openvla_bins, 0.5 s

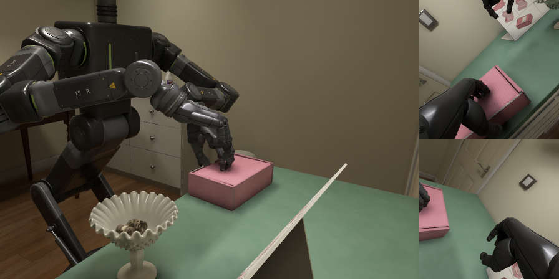R 12 38 699, 20 94 26, 97 -22 5, 16, tips 15 25 124, 15 68 125, 6 43 73, -10 40 66, -21 39 59. L 6 73 975, 5 97 23, -74 -12 66, 76, tips 15 -1 125, 21 -92 125, 4 -93 125, -12 -92 122, -28 -92 108. Base. Camera 1209, 3 -96 -29

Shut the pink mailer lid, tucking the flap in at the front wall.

71 112 45 127 204 95 44 129 130 128 128 127 128 128 128 128 128 128 129 128 128 129 129 109 123 132 129 135 194 128 128 128 128 128 128 128 131 128 128 128 128 128 128 128 128 128 128
